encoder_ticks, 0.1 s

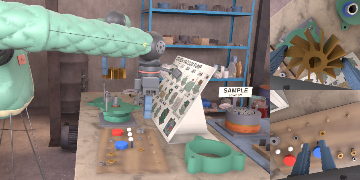R joints -46 106 45 115 99 -83 -142, 649 -501 128, 0 0 -100, -4 -100 0, 20. L joints 101 18 -87 115 -78 91 -125, 560 -132 204, -1 0 -100, 69 72 0, 104. Torso joints 547. Camera 508 -1324 389, 12 97 -22, 99 -11 3
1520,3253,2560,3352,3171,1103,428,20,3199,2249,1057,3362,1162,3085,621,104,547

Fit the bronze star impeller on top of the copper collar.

1520,3254,2560,3353,3171,1103,430,20,3187,2206,1068,3329,1147,3094,439,90,547
